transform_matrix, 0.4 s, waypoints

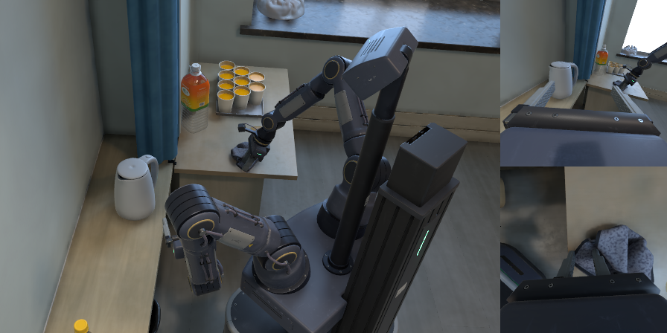R 542 -209 17, 25 28 -93, 74 -67 0, 33. L 320 267 239, 88 -48 -7, -48 -88 4, 110. Camera -473 954 1403, 48 -56 -67, -71 -70 9
right matrix: 0.620 0.744 0.248 0.542 0.691 -0.668 0.275 -0.209 0.371 0.001 -0.929 0.017; gripper: 0.033
left matrix: 0.082 -0.476 0.875 0.320 0.001 -0.878 -0.478 0.267 0.997 0.040 -0.071 0.239; gripper: 0.110

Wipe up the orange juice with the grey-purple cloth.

right matrix: 0.621 0.744 0.247 0.542 0.691 -0.668 0.275 -0.209 0.370 0.000 -0.929 0.014; gripper: 0.017
left matrix: 0.081 -0.477 0.875 0.320 0.001 -0.878 -0.478 0.267 0.997 0.039 -0.070 0.240
